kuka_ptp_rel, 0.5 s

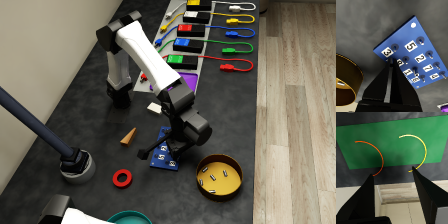R joints 1 24 76 80 90 -3, 395 -297 119, 0 1 -100, -6 100 1, 75. L joints 39 18 104 57 94 74, 298 66 31, 6 4 -100, -57 82 0, 8. Camera 422 -390 788, -17 63 -75, 98 16 -9

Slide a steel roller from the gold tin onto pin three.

L: PTP_REL {A1 3.52, A2 -1.96, A3 -3.65, A4 4.80, A5 -0.40, A6 -7.05}
L: GRIP(0.0)
